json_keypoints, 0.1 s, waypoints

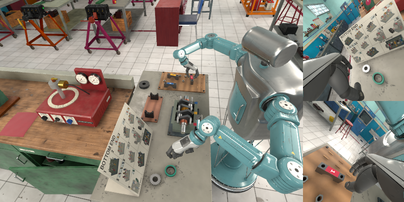R 369 -357 88, 0 1 -100, -98 21 0, 30, tips 15 24 124, 24 69 125, 7 69 125. L 508 384 202, 0 0 -100, -95 -31 0, 31, tips 16 -15 108, 16 -79 109, 6 -44 74. Base. Camera 561 781 938, 9 -71 -70, -100 -6 -7
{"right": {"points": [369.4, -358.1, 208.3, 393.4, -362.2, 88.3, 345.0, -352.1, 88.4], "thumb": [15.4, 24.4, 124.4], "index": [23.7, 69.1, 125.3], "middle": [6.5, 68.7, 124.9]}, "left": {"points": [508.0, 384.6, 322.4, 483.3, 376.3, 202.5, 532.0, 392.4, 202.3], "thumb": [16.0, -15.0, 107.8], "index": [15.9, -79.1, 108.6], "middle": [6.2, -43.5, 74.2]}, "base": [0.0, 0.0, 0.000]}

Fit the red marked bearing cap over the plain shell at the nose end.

{"right": {"points": [358.7, -405.7, 186.3, 380.5, -406.1, 66.2, 336.4, -405.6, 66.3], "thumb": [15.5, 25.0, 124.8], "index": [23.7, 68.7, 125.9], "middle": [6.5, 68.5, 125.5]}, "left": {"points": [507.6, 384.2, 322.1, 483.5, 376.3, 202.1, 532.2, 391.6, 202.1], "thumb": [16.0, -14.9, 107.9], "index": [15.6, -78.6, 108.8]}, "base": [-0.2, -0.1, 0.000]}
